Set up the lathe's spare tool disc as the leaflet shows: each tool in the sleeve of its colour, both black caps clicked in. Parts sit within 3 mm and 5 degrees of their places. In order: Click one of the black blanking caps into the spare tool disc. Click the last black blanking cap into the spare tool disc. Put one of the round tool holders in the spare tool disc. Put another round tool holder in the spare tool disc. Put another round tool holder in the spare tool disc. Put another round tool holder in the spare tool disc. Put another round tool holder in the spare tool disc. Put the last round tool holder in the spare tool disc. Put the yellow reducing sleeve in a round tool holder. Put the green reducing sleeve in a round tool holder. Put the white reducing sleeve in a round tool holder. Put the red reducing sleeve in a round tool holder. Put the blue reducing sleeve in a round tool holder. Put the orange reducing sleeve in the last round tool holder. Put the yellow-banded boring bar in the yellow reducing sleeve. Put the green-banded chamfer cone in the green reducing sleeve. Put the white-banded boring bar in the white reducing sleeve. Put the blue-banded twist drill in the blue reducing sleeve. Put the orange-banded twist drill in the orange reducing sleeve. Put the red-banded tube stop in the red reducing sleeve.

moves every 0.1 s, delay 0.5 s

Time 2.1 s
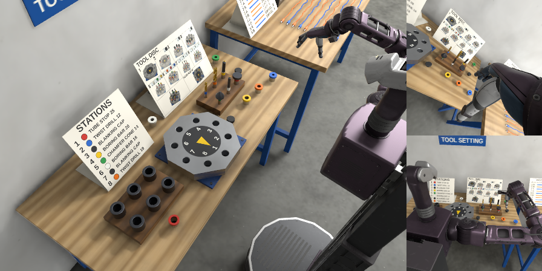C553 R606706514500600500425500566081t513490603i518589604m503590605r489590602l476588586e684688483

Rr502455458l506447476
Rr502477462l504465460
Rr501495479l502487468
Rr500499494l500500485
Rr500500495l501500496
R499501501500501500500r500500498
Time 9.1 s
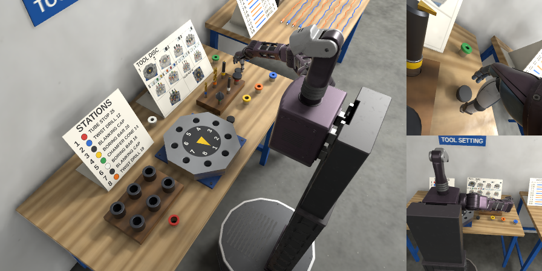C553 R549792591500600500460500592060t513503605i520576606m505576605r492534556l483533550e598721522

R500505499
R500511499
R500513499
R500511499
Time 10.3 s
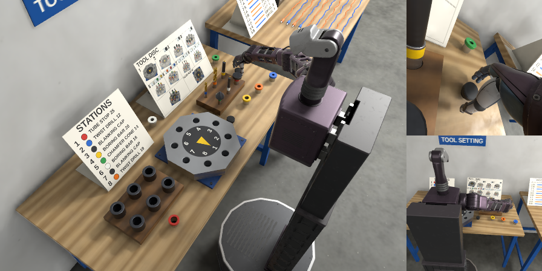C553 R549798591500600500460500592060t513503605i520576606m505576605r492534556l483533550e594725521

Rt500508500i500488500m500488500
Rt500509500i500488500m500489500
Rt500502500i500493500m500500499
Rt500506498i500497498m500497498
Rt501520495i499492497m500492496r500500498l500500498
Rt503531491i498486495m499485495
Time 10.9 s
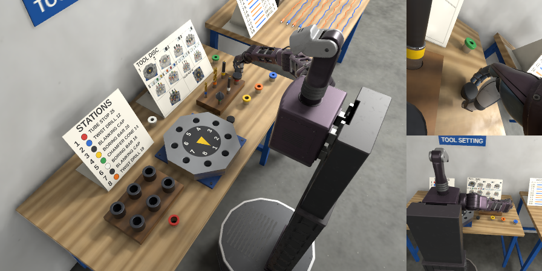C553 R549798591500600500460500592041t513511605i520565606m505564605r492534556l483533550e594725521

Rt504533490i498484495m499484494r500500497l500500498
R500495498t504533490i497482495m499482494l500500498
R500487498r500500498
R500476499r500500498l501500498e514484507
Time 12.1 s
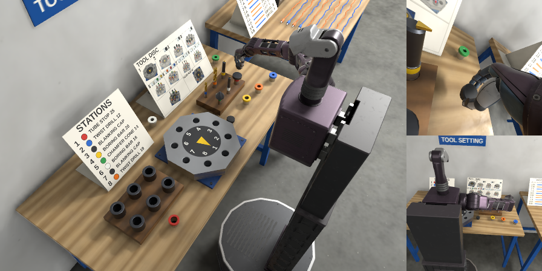C553 R549786591500600500460500592032t513513605i519558606m504558605r492534551l483533546e602717524

R479484450499485500500
R478491447499485500500
R478496446499485500500t501534489r499501499l500501499
R477498447499485500500
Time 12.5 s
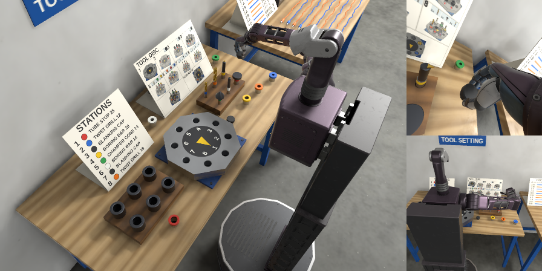C553 R547766586500600500451500587032t513513605i519558606m504558605r492534549l482533544e611707525

R477499446499485500500
R477500446499485500500e494504501
R477500445499485500500e490504502
R477500446500485500500
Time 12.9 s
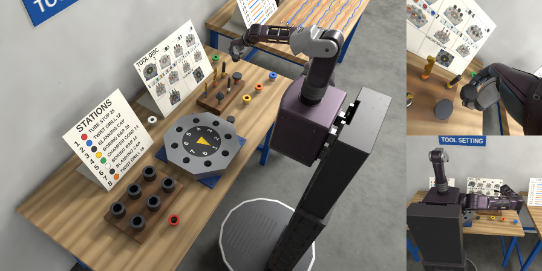C553 R539758567500600500434500575032t513513605i519558606m504558605r492535548l482534544e617704525

R477499446500485500500
R478499447499486500500
R478499447499486500500
R478500446500485500500
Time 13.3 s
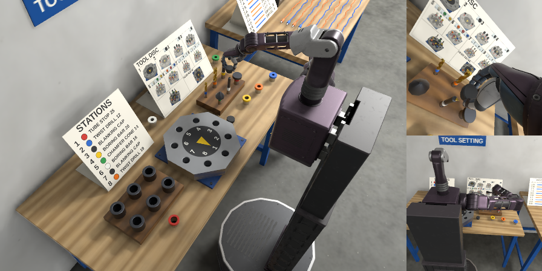C553 R530758546500600500420500560032t512513605i519558606m504558606r491535547l482535543e615705525

R478500448500485501500
R478500447499485501500
R478499447499485500500e464513495
R478499447500486500500e462512494
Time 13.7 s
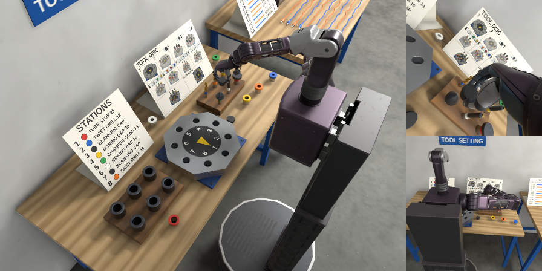C553 R521758525500600500409500542032t512513605i519558606m504558606r491535547l482535543e609709525

R478499447500486500500
R479500447500486500500
R479499447500485500500e458505488
R478500447500485500500e456499487
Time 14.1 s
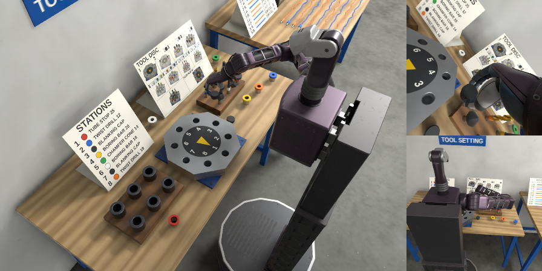C553 R512758503500600500402500522032t512513605i519558606m504558606r491535547l482535543e597716525

R478500448500485500500e457500483
R479504447500485500500e459506478
R479508448500486500500e462509475
R480514451499486501500e467511473
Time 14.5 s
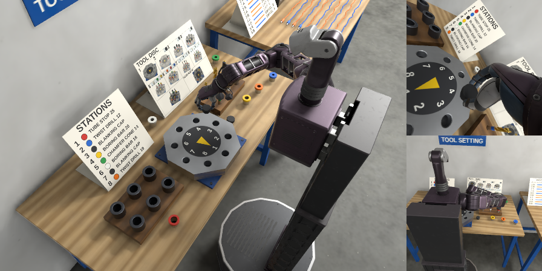C553 R502758482500600500400500502032t512513605i519558606m504558606r491535547l482535543e580721521

R482522454499486501500
R487531464500487500500
R491537476500488500500e494520480
R495536487500491501500
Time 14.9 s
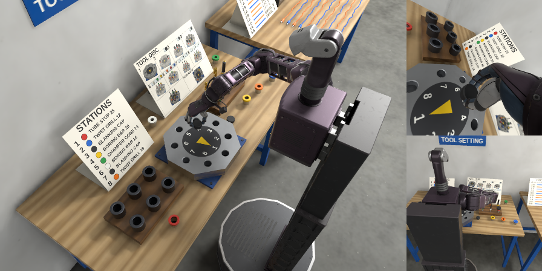C553 R493758460500600500402500480032t512513605i519558606m504558606r491535547l482535543e562722514

R499529495500495501500
R501519499
R501510500
hold
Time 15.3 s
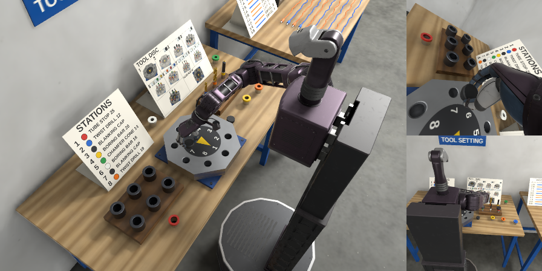C553 R486767442501600500408500461032t512513605i519558606m504558606r491535547l482535543e550727503

hold
hold
R500500499
hold
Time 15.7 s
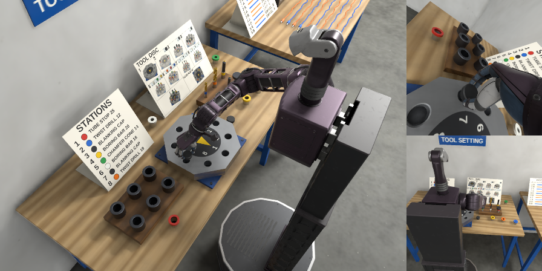C553 R484779439500600500412500453032t512513605i519558606m504558606r491535547l482535543e551733499

R498501499
R496503499
R496504499
R497504499
R498505499
R499505499
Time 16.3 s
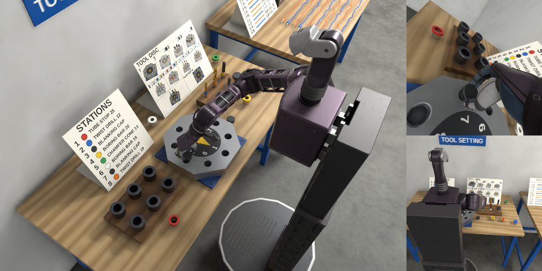C553 R484780439500600500411500453032t512513605i519558606m504558606r491535547l482535543e551734499

R500506499
R500506499t504533489m500483492r500501500
R501506499
R500505499
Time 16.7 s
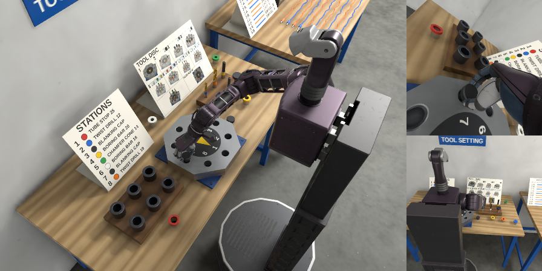C553 R483782439500600500411500454032t512513605i519558606m504558606r491535547l482535543e551734498

R500506499
R500506498
R501506499
R501506499
